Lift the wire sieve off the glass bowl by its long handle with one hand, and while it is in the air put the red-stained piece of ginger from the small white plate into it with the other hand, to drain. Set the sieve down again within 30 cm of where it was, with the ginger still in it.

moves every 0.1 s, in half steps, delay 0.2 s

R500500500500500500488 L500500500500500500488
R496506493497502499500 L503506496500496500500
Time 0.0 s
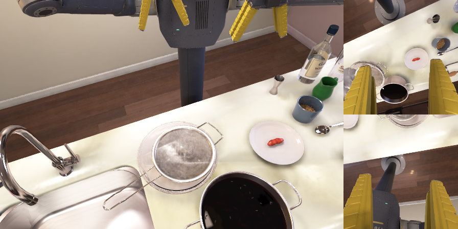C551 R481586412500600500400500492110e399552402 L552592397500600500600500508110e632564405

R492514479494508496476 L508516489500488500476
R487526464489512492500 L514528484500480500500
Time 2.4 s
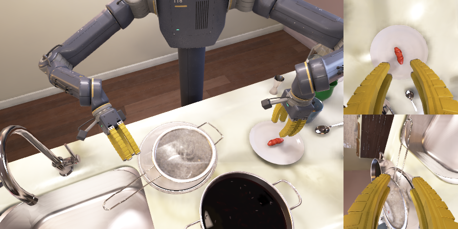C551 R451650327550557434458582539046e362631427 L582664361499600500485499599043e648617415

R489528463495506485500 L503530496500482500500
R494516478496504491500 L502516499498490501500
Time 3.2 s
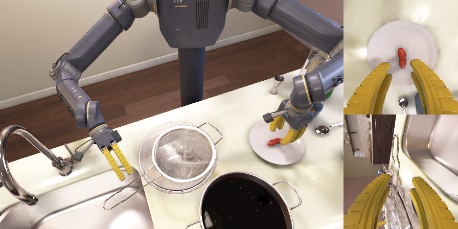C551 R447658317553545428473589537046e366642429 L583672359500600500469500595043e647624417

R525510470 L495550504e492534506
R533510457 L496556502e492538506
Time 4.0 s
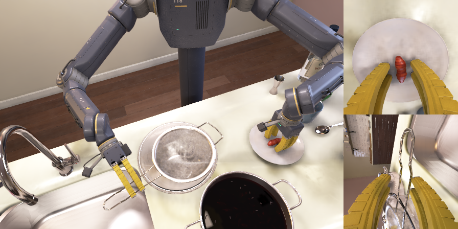C551 R457660305553546429473589537041e377644418 L583685360500600500469500595043e646632418

hold
R500500500
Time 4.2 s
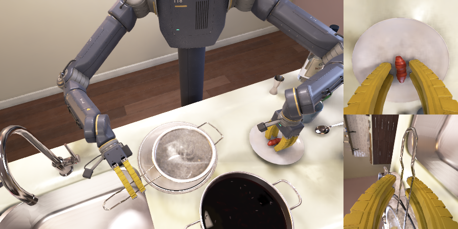C551 R457660304554546429473589537016e378644417 L583685360500600500469500595031e646632419

hold
hold
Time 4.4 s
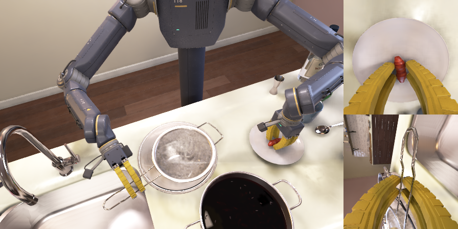C551 R458660304554546429473589537003e378644417 L583685360500600500469500595022e646632419

hold
hold
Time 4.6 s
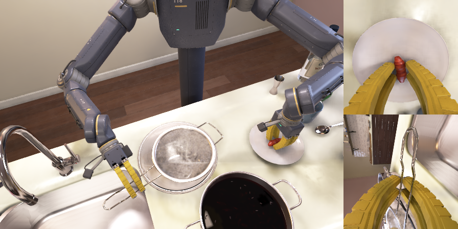C551 R458660304553546429473589537002e378644417 L583685360500600500469500595022e646632419

R500496500 L498480501500498500500
R500490500 L496456500
R500484500 L485432496500496500500
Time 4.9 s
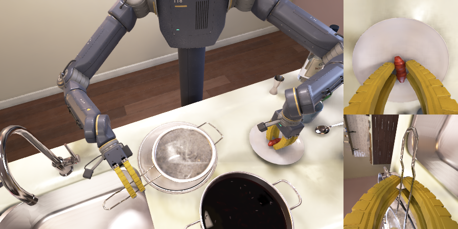C551 R458660304553546429473589537002e378645417 L583685360500600500469500595022e646632419

R500480500 L472420493500496500500
R500478500 L454412489500494500500
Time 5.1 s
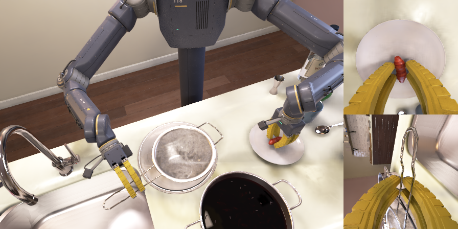C551 R458659304553546429473589536002e378644417 L582681360500600500468500595021e646630418

R498474501 L439412485
R498470501 L431412482502496499500e454440442
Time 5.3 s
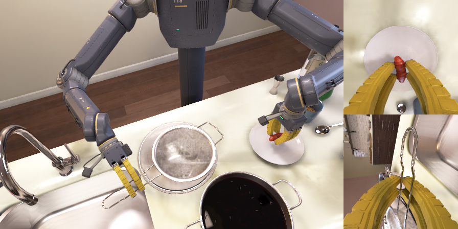C551 R458658304553546429472589536002e378643417 L580673359500600500467500594021e645626415

R500468500 L431412482502494499500
R500468500 L431412482500494500500
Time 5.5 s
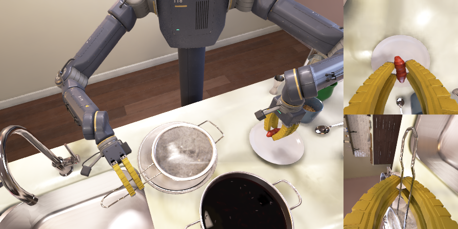C551 R458655304553545429472589536002e378642416 L573663358500600500465500594021e641620409

R500470500 L429414483500496500500e446432453
R500470500 L427418482501496502500e442430455
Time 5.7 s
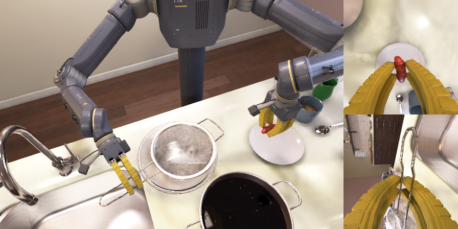C551 R457652304553545429472589536002e377640416 L566654356500600500463500593021e636613403

R501466502 L421420480501496502500e433438455
R501468502 L416428479500494500500e425450456
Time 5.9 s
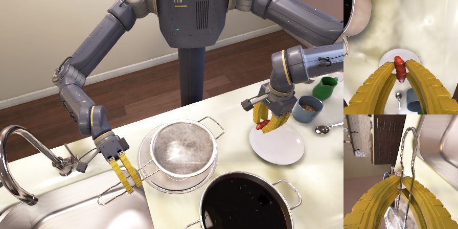C551 R457649304553546429472589536002e377639415 L559645354500600500461500592021e630607398

R500470500 L412436479e420444459
R500470500501500497500 L406448477500496500500e416444465
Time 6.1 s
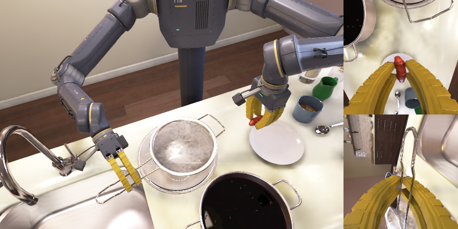C551 R457645304553545429472589536002e377637414 L551636352500600500460500592021e623600393

R500470500 L402458477498494501500
R500476500 L396474475498494501500
